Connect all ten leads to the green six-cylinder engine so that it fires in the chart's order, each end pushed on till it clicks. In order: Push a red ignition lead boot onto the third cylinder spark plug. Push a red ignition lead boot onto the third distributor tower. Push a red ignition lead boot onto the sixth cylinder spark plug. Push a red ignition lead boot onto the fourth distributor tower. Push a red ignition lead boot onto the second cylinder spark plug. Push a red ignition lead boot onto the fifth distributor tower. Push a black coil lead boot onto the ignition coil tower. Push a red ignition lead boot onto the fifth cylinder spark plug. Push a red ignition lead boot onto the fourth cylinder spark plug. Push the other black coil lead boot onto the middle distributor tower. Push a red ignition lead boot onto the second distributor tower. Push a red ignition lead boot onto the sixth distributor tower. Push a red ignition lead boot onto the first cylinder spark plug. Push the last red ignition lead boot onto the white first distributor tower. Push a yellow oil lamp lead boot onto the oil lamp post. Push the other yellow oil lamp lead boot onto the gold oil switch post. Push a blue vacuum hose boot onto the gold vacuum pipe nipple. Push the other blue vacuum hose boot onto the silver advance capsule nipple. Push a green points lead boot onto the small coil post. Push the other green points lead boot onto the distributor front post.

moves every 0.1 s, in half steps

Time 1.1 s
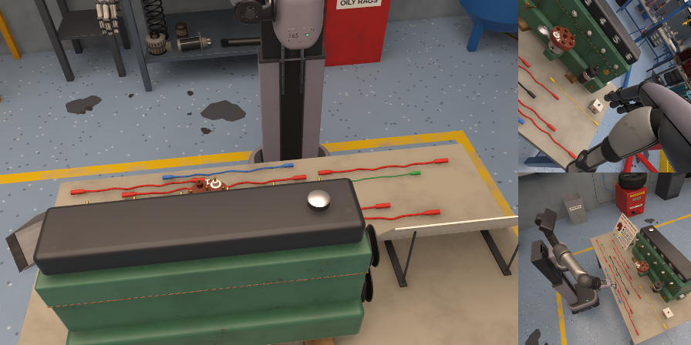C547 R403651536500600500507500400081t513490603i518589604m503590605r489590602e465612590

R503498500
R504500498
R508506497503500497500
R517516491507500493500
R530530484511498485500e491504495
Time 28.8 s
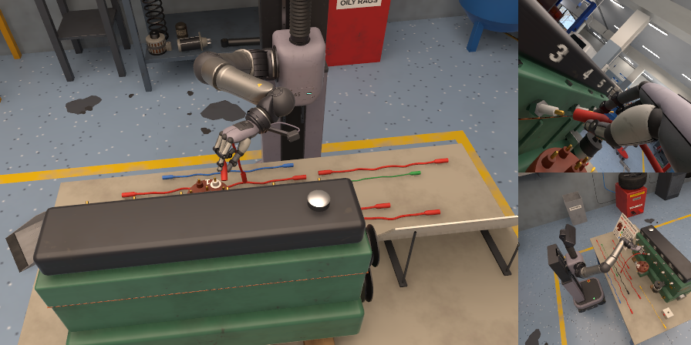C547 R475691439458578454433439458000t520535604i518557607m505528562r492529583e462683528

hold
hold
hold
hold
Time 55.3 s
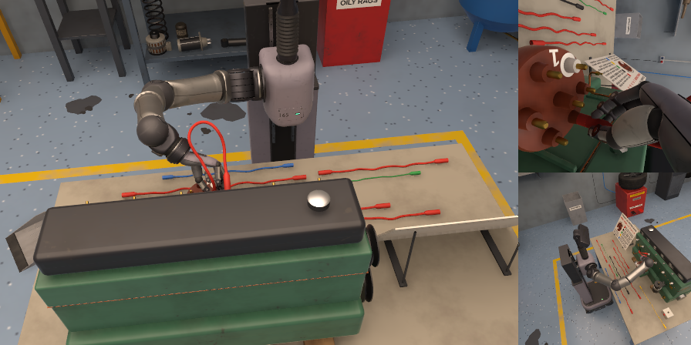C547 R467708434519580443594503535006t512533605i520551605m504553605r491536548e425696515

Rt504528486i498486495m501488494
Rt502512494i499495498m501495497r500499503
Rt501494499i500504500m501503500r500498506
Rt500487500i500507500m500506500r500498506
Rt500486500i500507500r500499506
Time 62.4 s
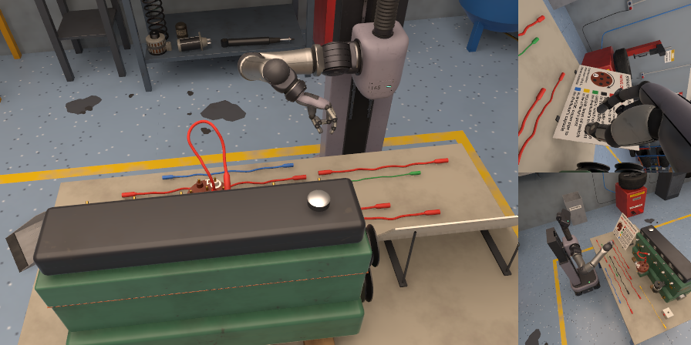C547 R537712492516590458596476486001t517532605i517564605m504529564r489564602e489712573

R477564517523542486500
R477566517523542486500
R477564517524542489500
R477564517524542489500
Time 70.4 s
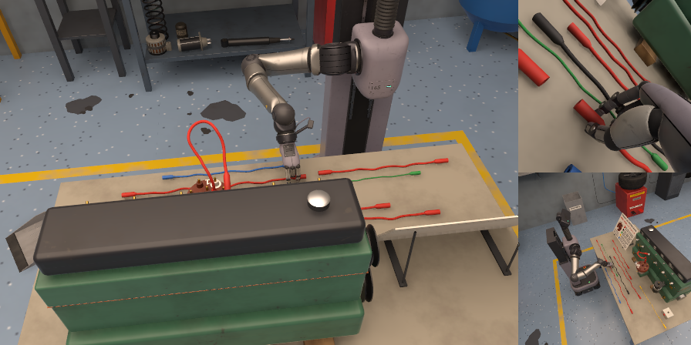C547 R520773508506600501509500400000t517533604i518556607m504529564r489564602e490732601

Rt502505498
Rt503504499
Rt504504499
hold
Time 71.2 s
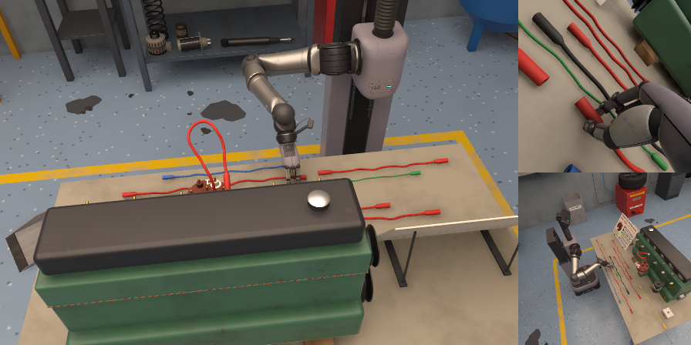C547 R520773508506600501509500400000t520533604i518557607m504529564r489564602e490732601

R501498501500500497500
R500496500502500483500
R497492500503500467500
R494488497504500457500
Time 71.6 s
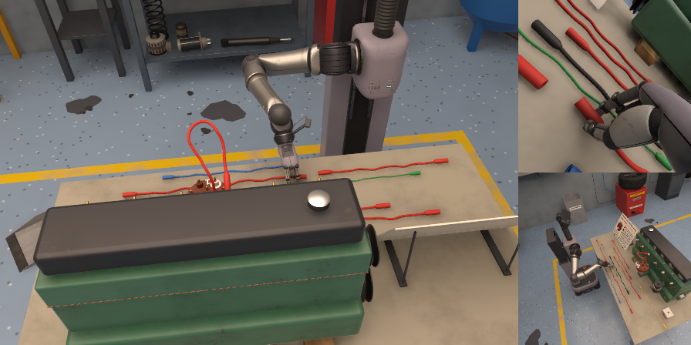C547 R520773508516599502509501400000t520533603i518557607m504529564r489564602e490733602

R493486499505500450500
R494486497503500449500
R493488499505500447500
R493488499505502447500
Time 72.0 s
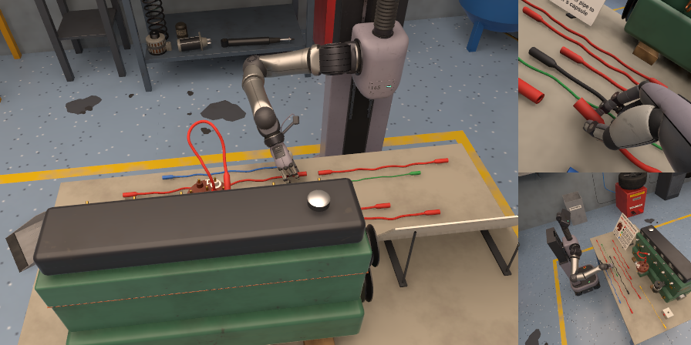C547 R520771508542591504509500400000t520533603i518557607m504529564r489564602e491735603

R493488499505502447500
R496488499505500447500e507528495
R496488499505500447500
R499488499505500447500
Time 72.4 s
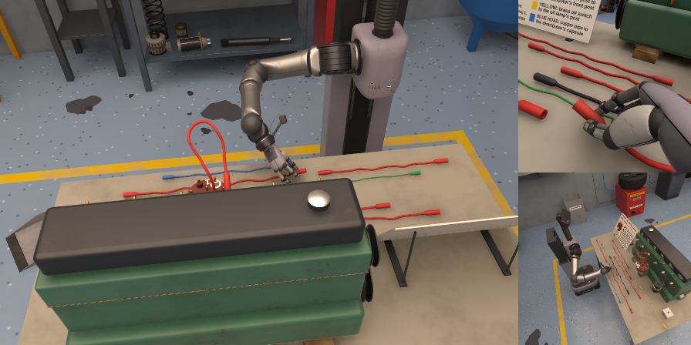C547 R520769508566575506509500400000t520533603i518557607m504529564r489564602e492739603

R497490500505500447500
R499490499505500447500
R497490500505500447500
R499490499505500447500
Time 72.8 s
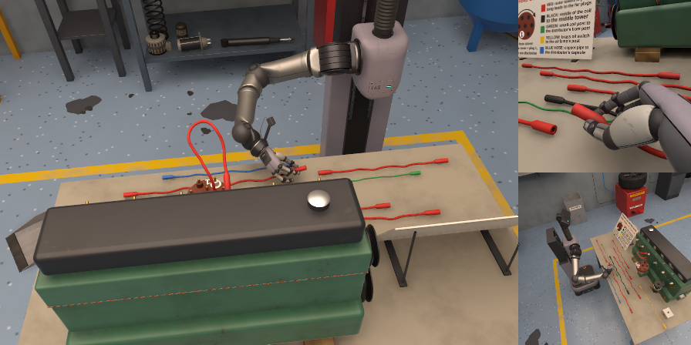C547 R520767508584554508509500400000t521533603i518556607m504529564r489564602e493742601

R499492499505500450500e509530487
R500494500503500464500
hold
hold
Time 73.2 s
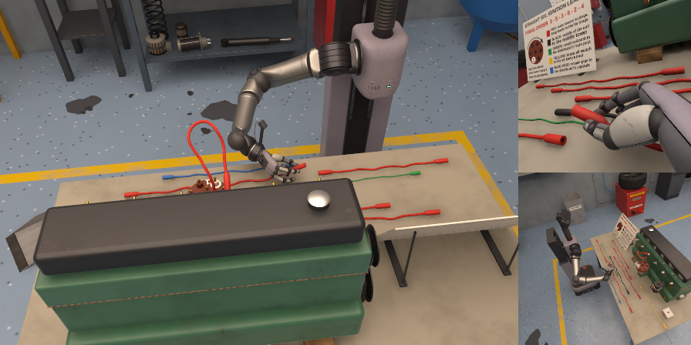C547 R520765508593537508509500400000t521533603i518557607m504529564r489564602e494746600

hold
R501498499501500499500
hold
hold
hold
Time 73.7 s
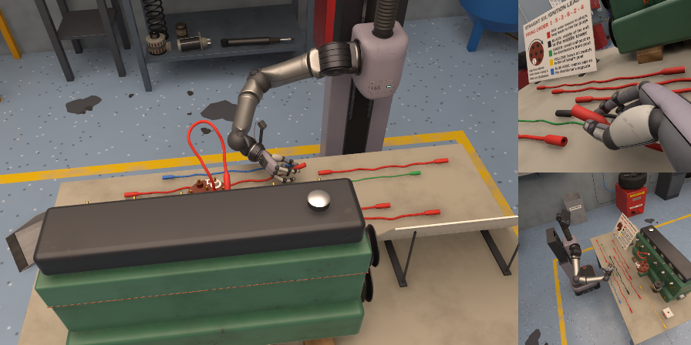C547 R520765508593536509509500400000t521533603i518557607m504529564r489564602e494746600

Rt495503500i500492498
Rt493504501i500493499
Rt493505500
Rt498507499i500495499
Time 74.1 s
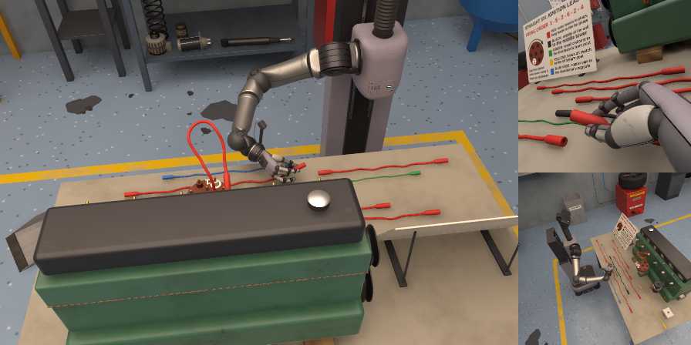C547 R520765508593536509509500400000t514532605i518555607m504529564r489564602e494746600

Rt504507498i500496499
Rt509506498
Rt510505498
hold
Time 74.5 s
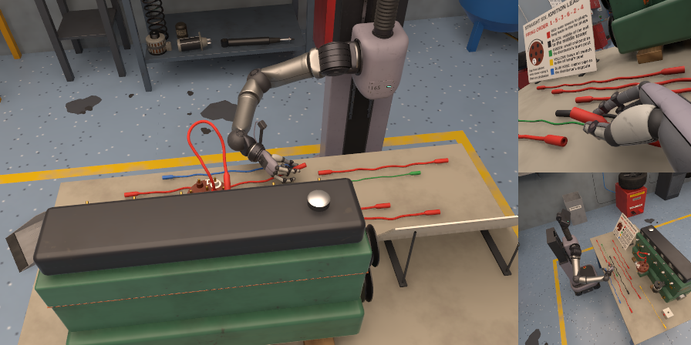C547 R520765508593536509509500400000t521533605i519556607m504529564r489564602e494746600

hold
Rt498505498
Rt494505499r499496501
Rt493505499r499492498
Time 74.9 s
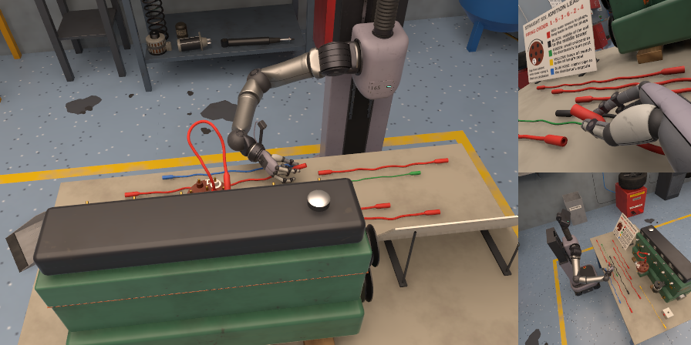C547 R520765508593536509509500400000t523533605i519556607m504529564r489564602e494746600

Rr499492498
Rt498506498r500492498
Rt501506498r501492497
Rt504506498r501492497
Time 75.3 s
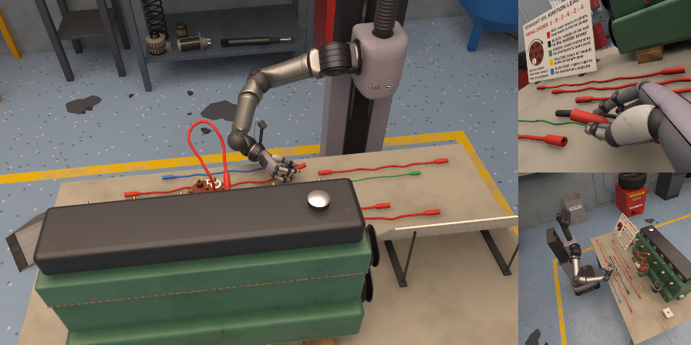C547 R520765508593536509509500400000t517533605i519556607m504529564r489553600e494746600

Rt505505498r501493497
Rt506505498r501493497
hold
hold
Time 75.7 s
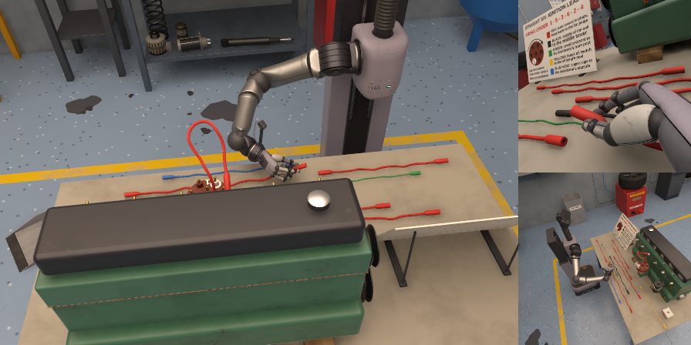C547 R520765508593536509509500400000t522533605i519556607m504529564r490545597e494746600

hold
Rt495505498r501493496
Rt493505498
Rr501494496
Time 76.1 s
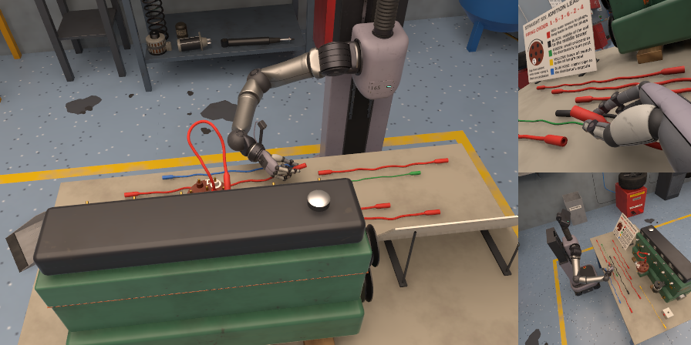C547 R520765508593536509509500400000t520533604i519556607m504529564r491538593e494746600

Rt496506498r501494495
Rt500507498r501494495
Rt502506498r501494495
Rt504506498r501495495
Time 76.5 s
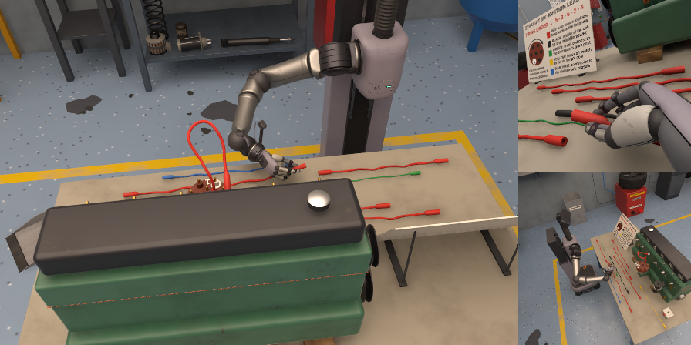C547 R520765508593536509509500400000t517533604i519556607m504529563r492533589e494746600

hold
hold
hold
hold
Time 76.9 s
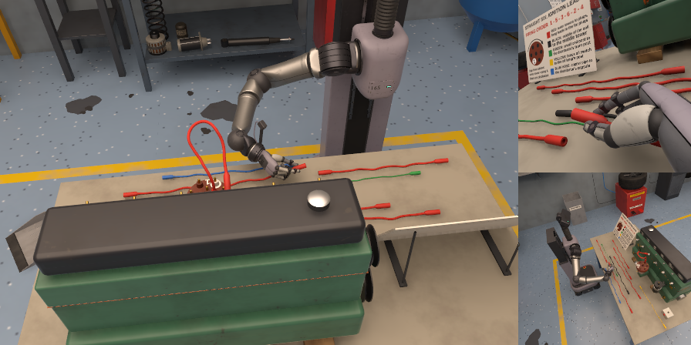C547 R520765508593536509509500400000t520533604i519556607m505528563r492531587e494746600

hold
hold
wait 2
R487474499
R472448498502502504500
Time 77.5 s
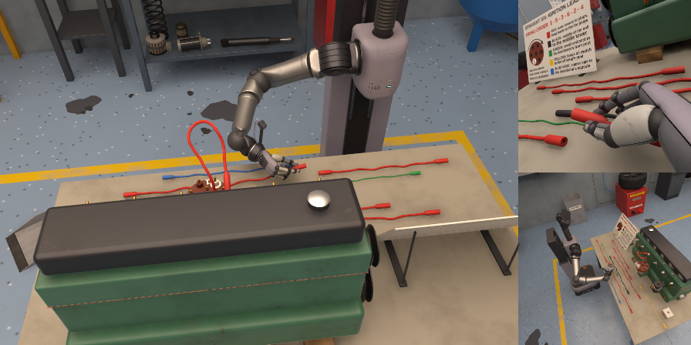C547 R520765508593536509509500400000t520533604i519556607m505528563r492531587e494746600

R460416496503506508500
R455396496508508512500
R455378496511512518500e486460495
R455366496512516522500
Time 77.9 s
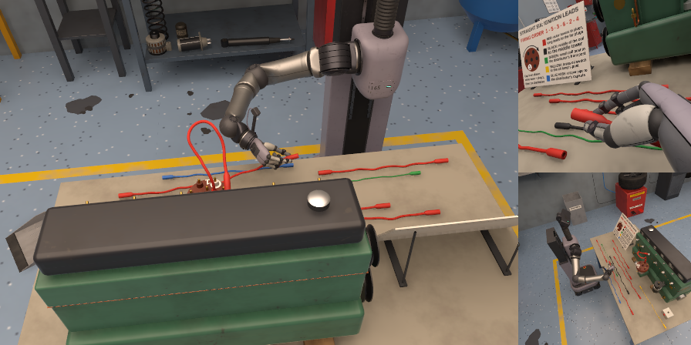C547 R513751508591541506505504400000t520533604i519556607m505528563r492531587e492740599

R456360495514518526500
R457356496515520528500
R457356496515520528500
R457354496515520528500
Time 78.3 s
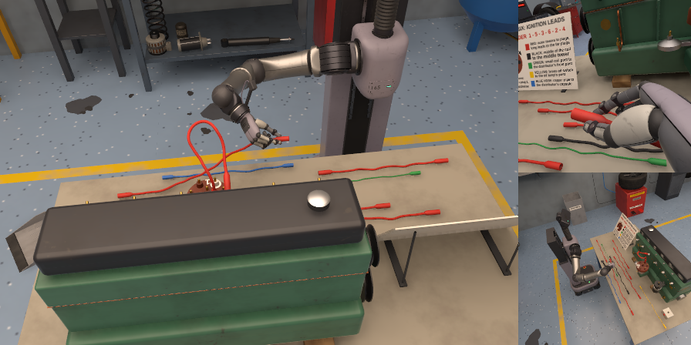C547 R505730507585553501494511401000t520533604i519556607m505528563r492531587e489733596

R457354496515520528500
R457354496515520528500
R457356496515520528500
R457356496515520528500
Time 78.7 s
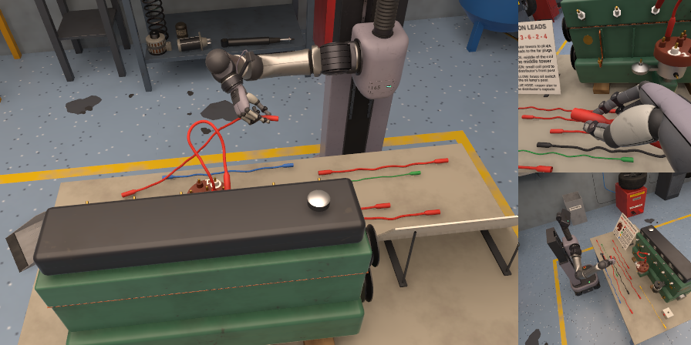C547 R498708507576565497481518403000t520533604i519556607m505528563r492531586e487722586

R459356495515520528500
R459356495515520528500
R466366493513522531500
R477380493511522532500
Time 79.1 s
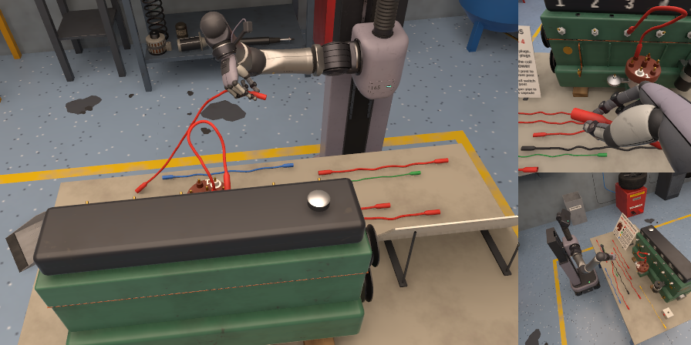C547 R490687506566575495468522408000t520533604i519556607m505528563r492531586e490707572

R493402493506522538500
R505422491500524541500
R516438488496524545500
R523448486494524546500
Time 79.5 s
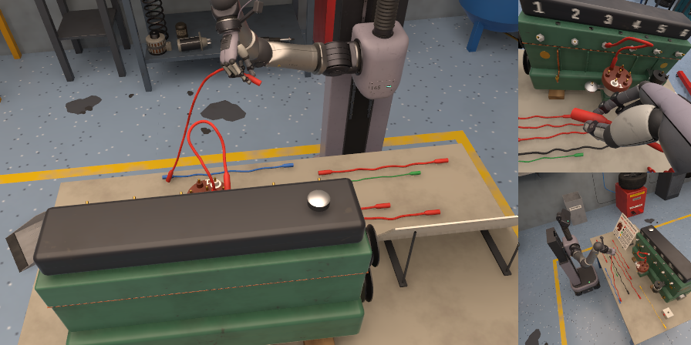C547 R489673504549587490453516413000t520533604i519556607m505528563r492531586e494695566

R526452486494524546500
R528456485491524546500
R528456485489526544500
R528458485486526545500
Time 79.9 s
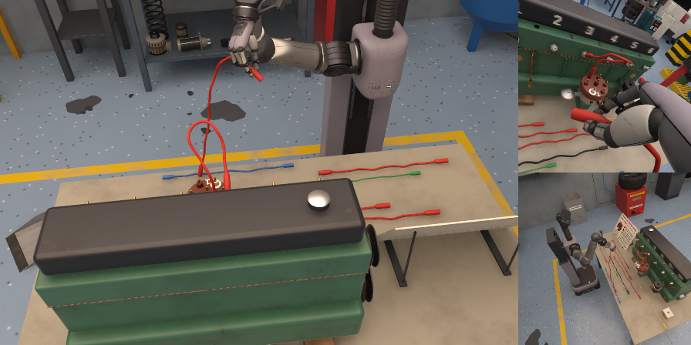C547 R492667501524595481440499420000t520533604i519556607m505529563r492531586e497691565

R529458486486526545500
R529458486485526543500
R529458486484526542500
R528458485481524542500
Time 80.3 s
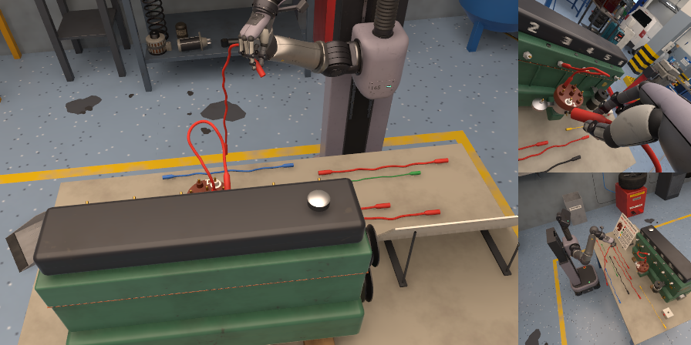C547 R495661499499596472432479430000t520533604i519556607m505529563r492531586e498688564

R528458485481524542500
R526462486482524540500
R522472490487518529500
R514484494492510517500
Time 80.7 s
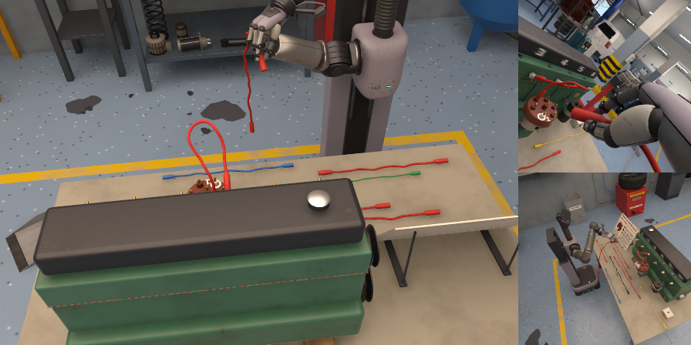C547 R498655496475590465430458442000t520533604i519557607m505529563r492531586e500685563

R507492498
hold
hold
hold
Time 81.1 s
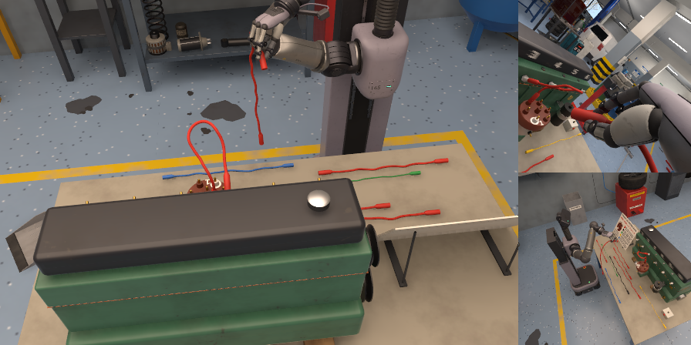C547 R498654496472589464431455444000t520533604i519557607m505529563r492531586e500685563

hold
hold
hold
B500499500
